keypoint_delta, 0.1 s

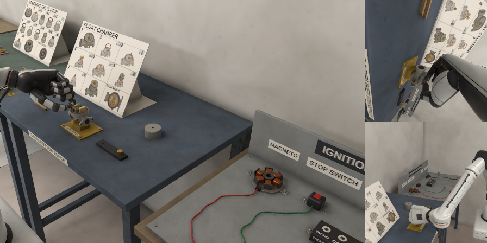R -369 625 1132, 82 34 -45, 43 14 89, 0, tips 24 52 154, 26 82 156, 9 62 105, -14 57 94, -31 55 85. Camera 717, 2 51 86, 100 -4 0

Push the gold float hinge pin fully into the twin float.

R502499499t500500500i500500501m500501500l501500500
